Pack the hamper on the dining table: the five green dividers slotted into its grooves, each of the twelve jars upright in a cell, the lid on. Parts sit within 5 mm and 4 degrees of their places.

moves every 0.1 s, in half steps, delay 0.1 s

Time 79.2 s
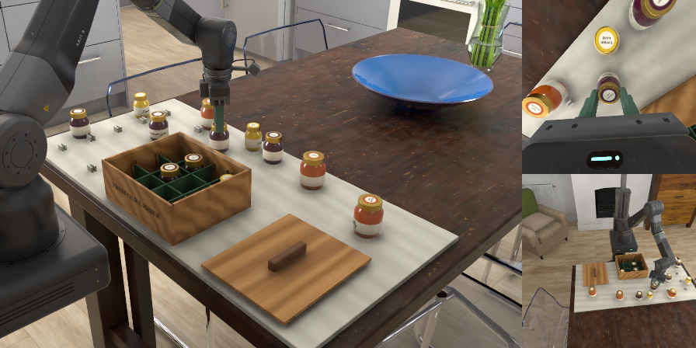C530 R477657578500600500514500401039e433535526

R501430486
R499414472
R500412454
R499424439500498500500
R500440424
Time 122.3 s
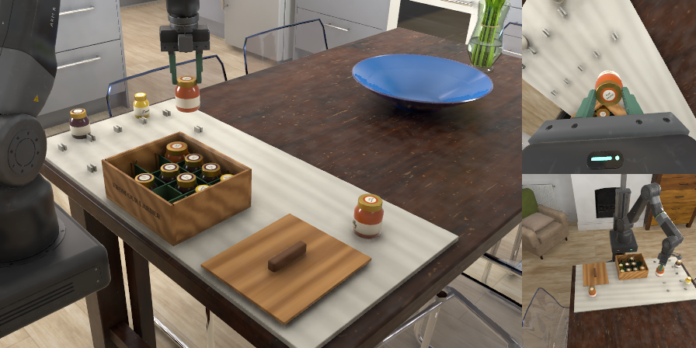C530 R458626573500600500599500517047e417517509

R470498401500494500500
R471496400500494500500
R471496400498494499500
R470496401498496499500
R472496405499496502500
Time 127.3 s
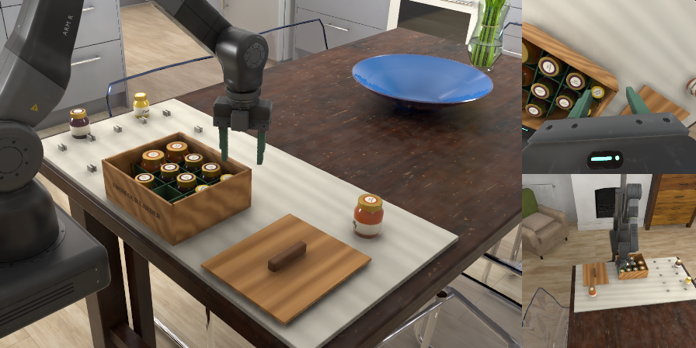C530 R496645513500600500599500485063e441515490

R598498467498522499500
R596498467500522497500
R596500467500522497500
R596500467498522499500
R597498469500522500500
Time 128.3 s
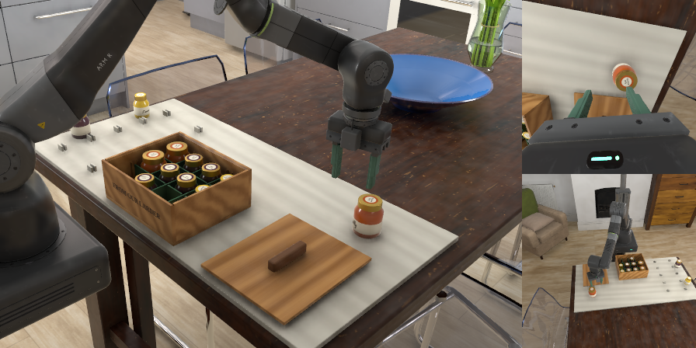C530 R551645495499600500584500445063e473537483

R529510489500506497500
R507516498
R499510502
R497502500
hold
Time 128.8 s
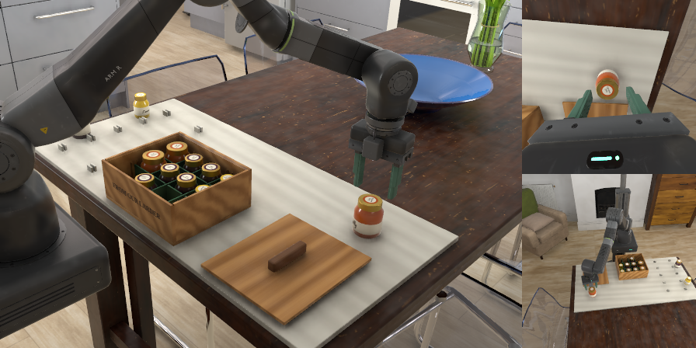C530 R559648492500600500580500440063e479543482

hold
hold
hold
R496496502
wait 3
R493514502
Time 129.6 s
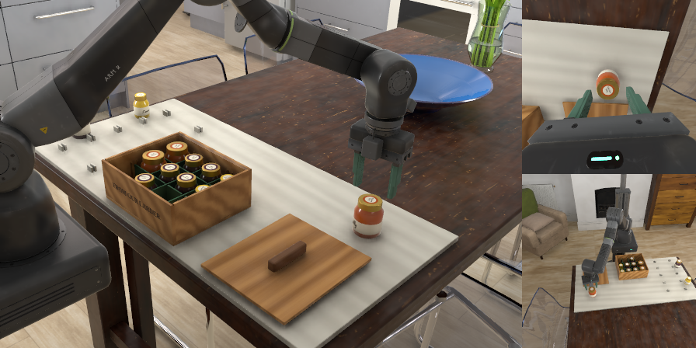C530 R559648492500600500580500440063e479543483

R492528504
R495530504
R496524502500500500460
R497514500500500500460
R497504500500500500460
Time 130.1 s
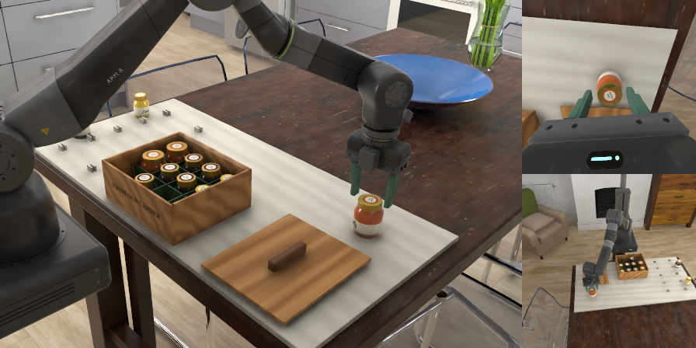C530 R558654493500600500580500440063e480545484

R497500500
hold
R497498500500500500460
R497498500500500500490
R497498500500500500490
R497498500500500500490
hold
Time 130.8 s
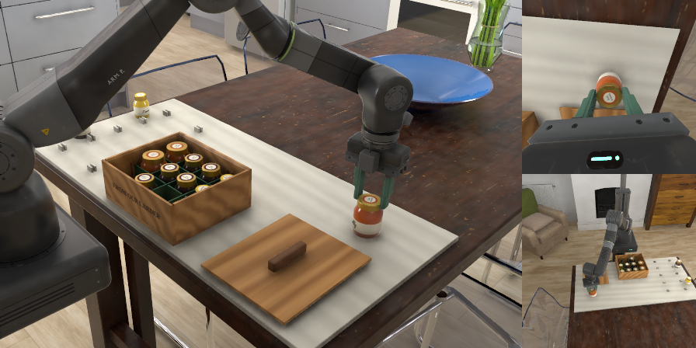C530 R558655493500600500580500440047e481546484

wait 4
R496476499
R492450501500502500500
R482420504501504498500
R465404506500506500500
R444406510500512500500
R426424514500516500500
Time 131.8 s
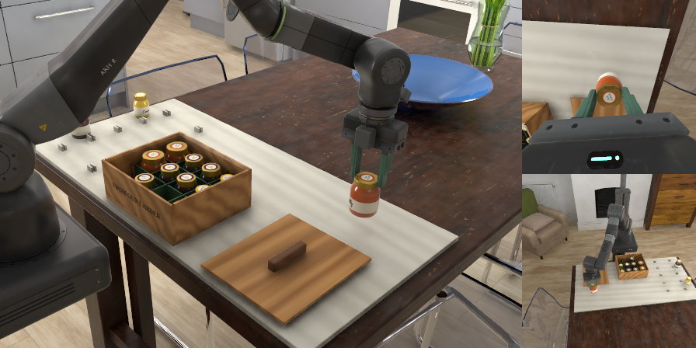C530 R554640494500600500578500438046e473536482

R411444518500518500500
R401460520500520500500
R396474521500522500500
R393484521500522500500
R393492521499522502500
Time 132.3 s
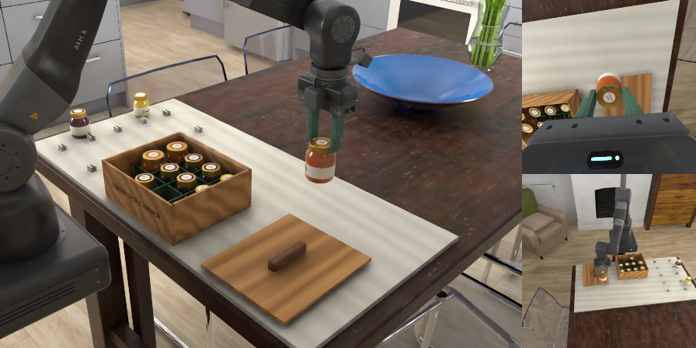C530 R530626499500600500566500425046e453519481

R393496521499524502500
R393498521502524501500
R394496520502522501500
R394496520500522500500
R393498521500522500500
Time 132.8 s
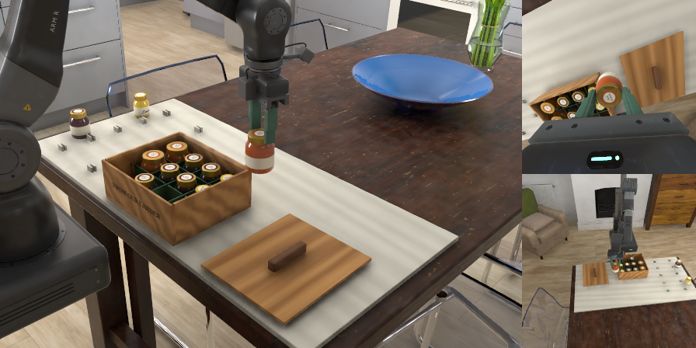C530 R501626505500600500548500412046e433509479

R391498520502522501500
R393496519500522503500
R394496520499522502500
R396498521500522500500
R394498520502522501500
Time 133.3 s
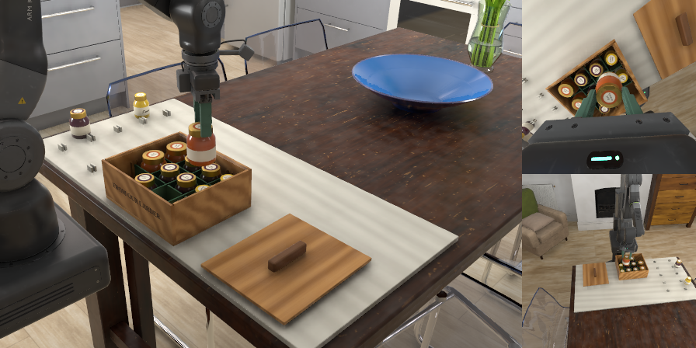C530 R471626511500600500527500404046e415503474

R394496520502522501500
R396496521502522501500
R399498521502522501500
R414500517499518502500
R437502513499514502500
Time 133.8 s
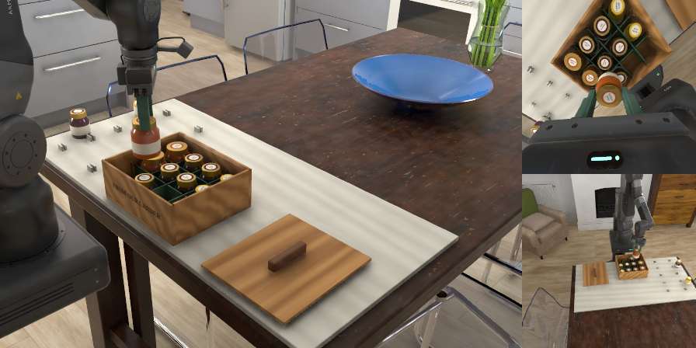C530 R442626517501600500506500400046e402500466

R467510507
R490516503502502501500
R500510503
hold
hold
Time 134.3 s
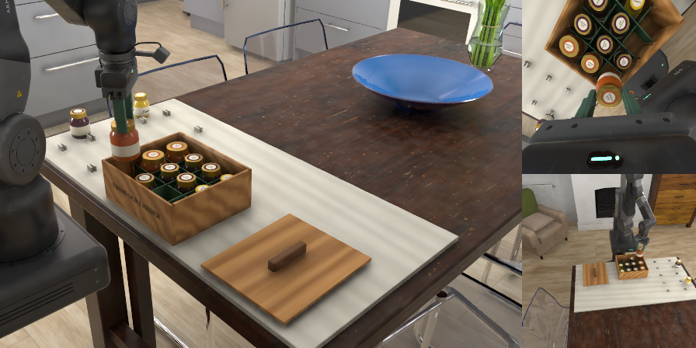C530 R434629519500600500499500400046e401500467

hold
hold
R501498498
R503500500
hold
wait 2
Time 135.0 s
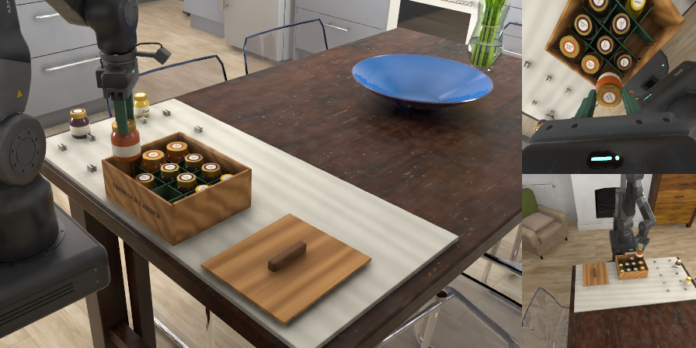C530 R434629519500600500500500400046e401501468

R501514498
R501530498
R501544498
R501550498
R501554498
R500552497
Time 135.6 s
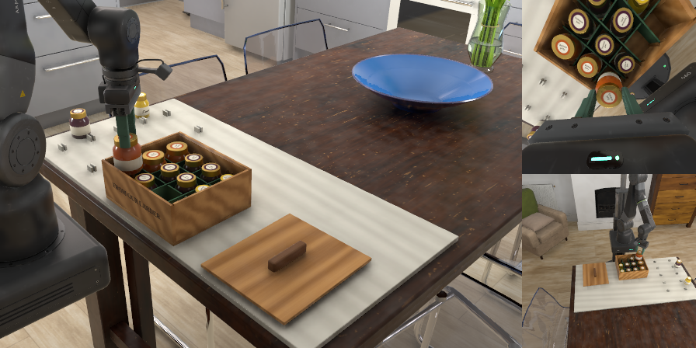C530 R434638519500600500499500400046e404502478

R498548499
R500544500
R500532497
R500522497500500500510
R500510497500500500505
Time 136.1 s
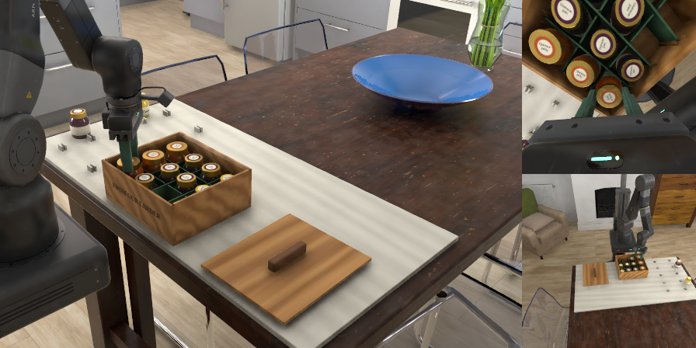C530 R434652519500600500500500400046e409507493

hold
hold
hold
hold
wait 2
R500478500500500500503
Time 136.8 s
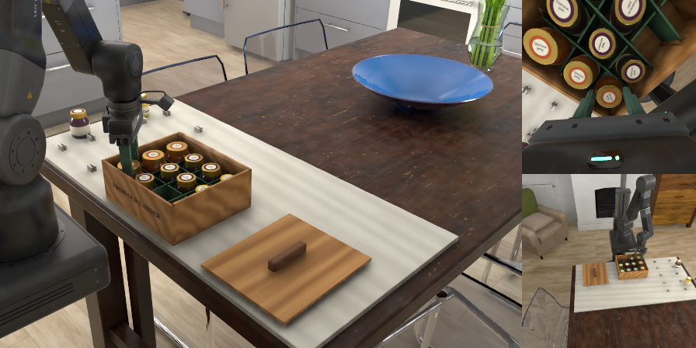C530 R434653518500600500500500400051e410508495

R499452502
R494426508
R484418521
R464444550500498500500
R449480577500496500500
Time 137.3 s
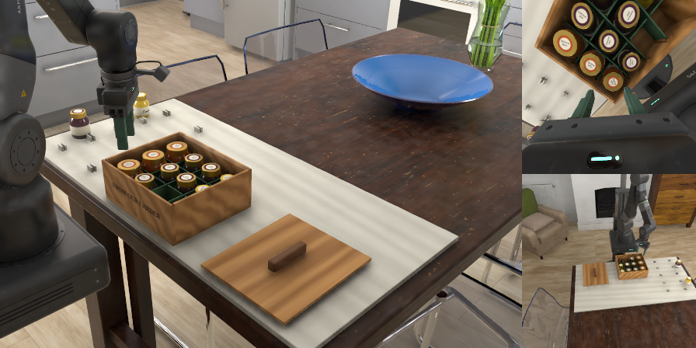C530 R432637522500600500500500400054e404503479

R442498589499496502500
R441500591499496502500
R440500592502496501500
R441500591502496501500
R441502591502496501500
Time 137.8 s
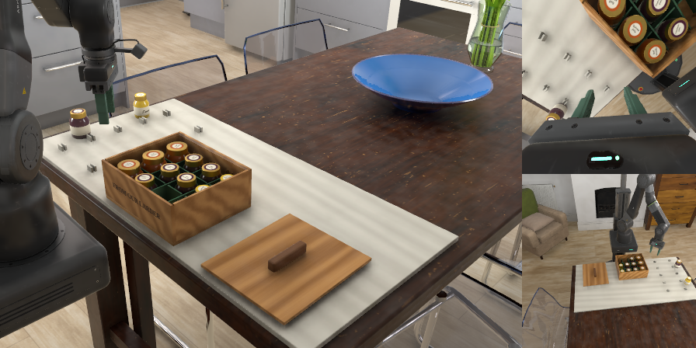C530 R416636547500600500503500400054e398505489

R439502589502496501500
R440500588502496501500
R440500588502496501500
R440502588500496500500
R443504587500496500500
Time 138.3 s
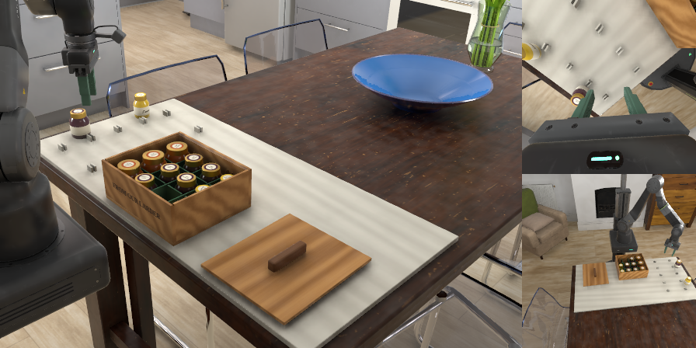C530 R399636572500600500507500400054e391512505

R444514586502496501500
R448524578502496501500
R462536556
R477544533
R490536513
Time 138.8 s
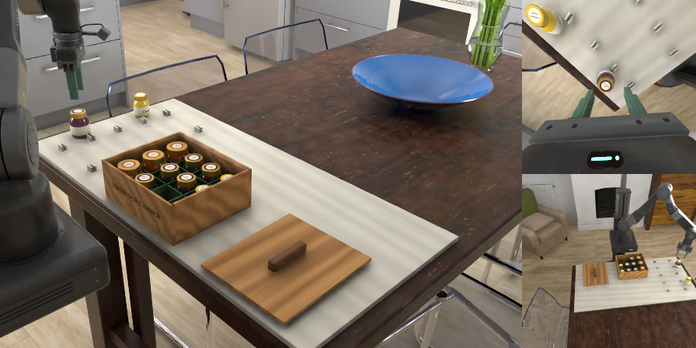C530 R386643593501600499510499401054e384523521

R499524502
R501510498
hold
R500498497
hold
hold
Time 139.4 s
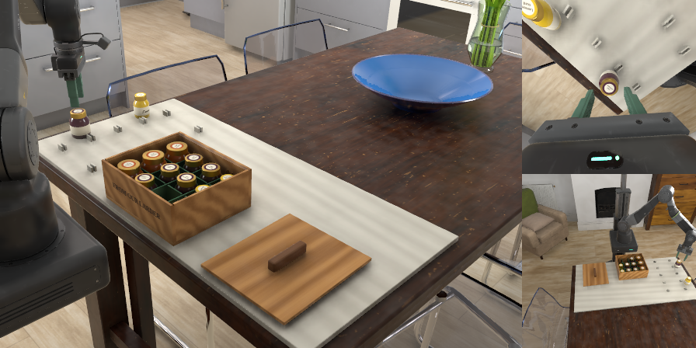C530 R385648594500600500510500401054e383527525

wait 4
R500518497
R497538498
R497540498
R500530497500498500460
R500516497500498500460
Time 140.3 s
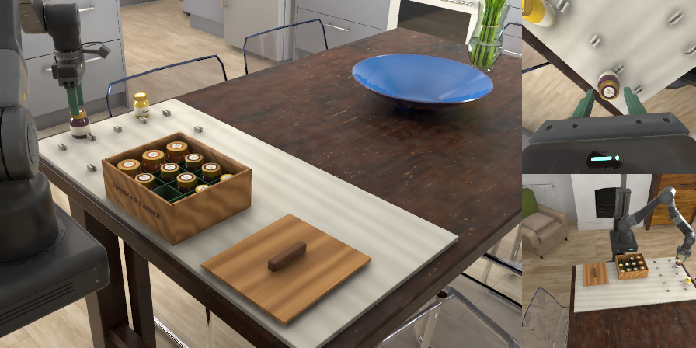C530 R385654594500600500510500401054e382530528

R501506498502500501460
hold
R500498497500500500460
R500498497500500500490
R500498497500500500490
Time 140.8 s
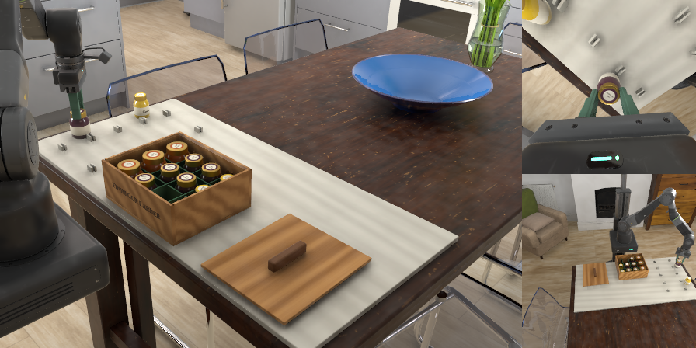C530 R385657594500600500511500401038e382531529

R501498498500500500490
hold
hold
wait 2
R501474496
R503448492
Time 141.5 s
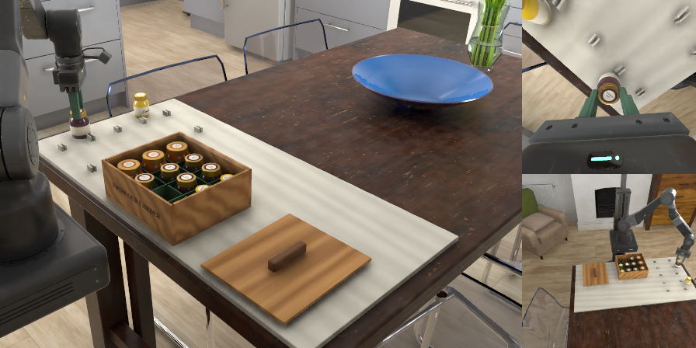C530 R385656594500600500511500401038e382531529

R511422483
R522406469
R535408451
R546424437500498500500
R554446426
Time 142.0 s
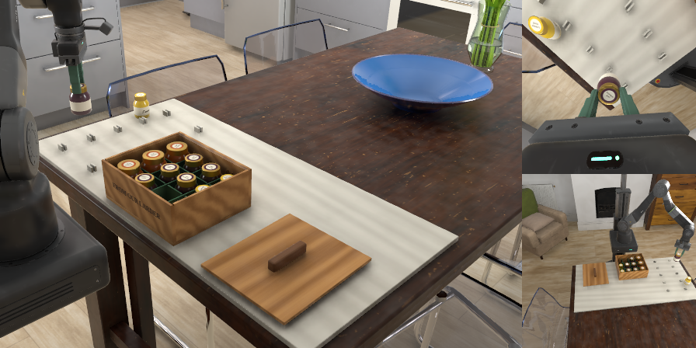C530 R391635585500600501511501401038e386519515

R560462415
R564478410498498499500
R565488409
R564496410
R565498409500498500500
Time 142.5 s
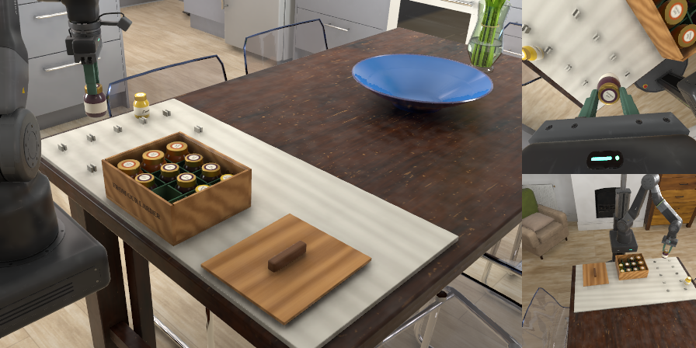C530 R408627562500600500513500401038e394508495

R565498409
R565498409
R565498409498498499500
R566498410
R565498411
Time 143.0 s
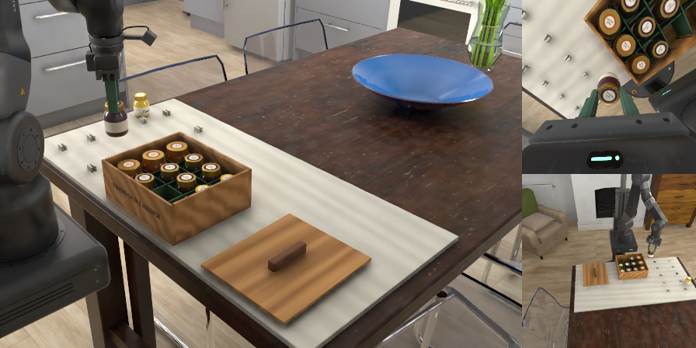C530 R425627537500600500514501401038e400502479

R564500410498498499500
R565500409
R566498410
R565498411500498500500
R563500415
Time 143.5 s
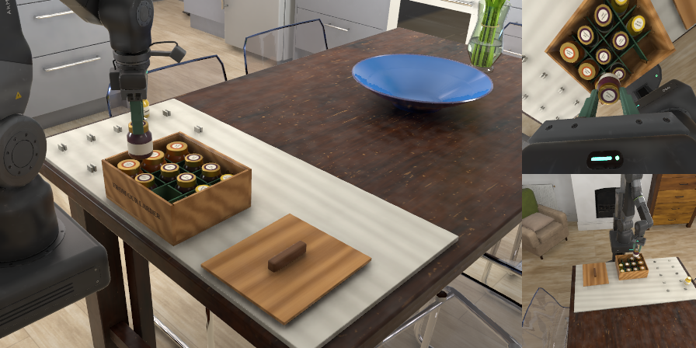C530 R443627512499600501516501401038e402500466

R555500429498498499500
R541504446
R523512470
R507516490
R500510500
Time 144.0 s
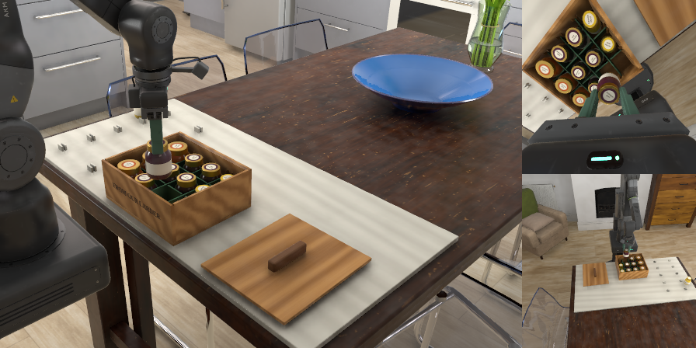C530 R454630497499600500517500401038e404500463

hold
hold
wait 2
R500500503
hold
hold
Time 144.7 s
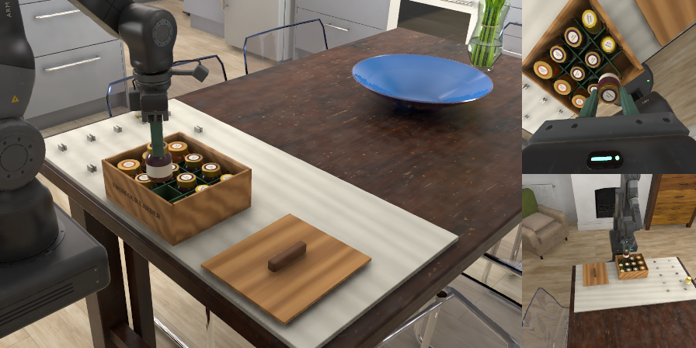C530 R454631498500600500517500401038e405500465

hold
R500514500
R500532500
R500544500
R500552500
R500554500
